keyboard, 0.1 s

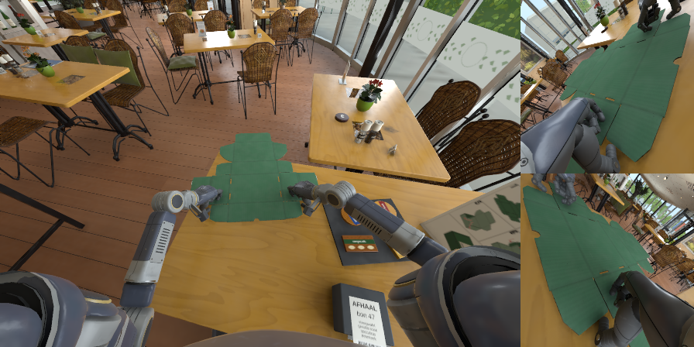R 159 659 371, -3 100 4, -61 -5 79, 26, tips 15 18 107, 16 74 107, 6 43 74, -10 40 66, -21 39 60. L -196 659 352, 2 100 5, -53 5 -85, 27, tips 15 -17 107, 16 -74 107, 6 -44 75, -9 -40 66, -21 -39 60. Base. Head -3 52. Camera 657, 0 78 62, 100 0 0

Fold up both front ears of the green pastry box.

R> a1 r2 s1 k2 l1 L> d1 r1 s1 k2 j1
